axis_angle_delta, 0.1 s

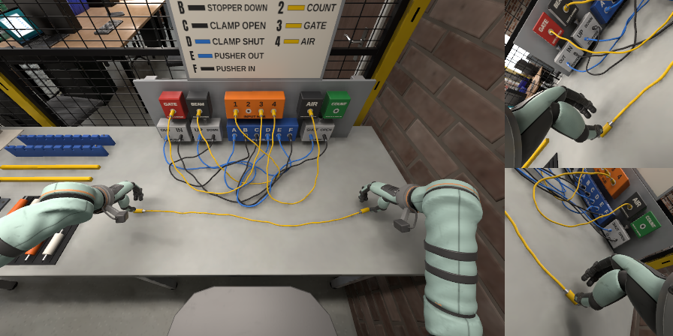R 393 -344 52, 2 -5 -100, 94 33 0, 22, tips 13 22 104, 20 57 106, 5 57 106. L 396 348 52, -1 6 -100, -100 2 1, 22, tips 13 -22 104, 20 -57 105, 5 -56 105. Base. Head 0 45. Camera 132 0 553, 62 0 -78, 0 -100 0

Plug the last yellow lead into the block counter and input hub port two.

right position: -0.2 0.1 -2.2; rotation: -0.11 0.22 -0.97 0.5; gripper: 2.2; thumb: 0.0 0.0 0.0; index: 0.1 0.0 0.0; middle: 0.0 0.0 0.0
left position: -0.2 -0.1 -2.2; rotation: 0.00 -0.42 0.91 1.1; thumb: 0.0 0.0 0.0; index: 0.0 -0.1 0.0; middle: 0.0 -0.1 0.0
base: 0.0 0.0 0.0
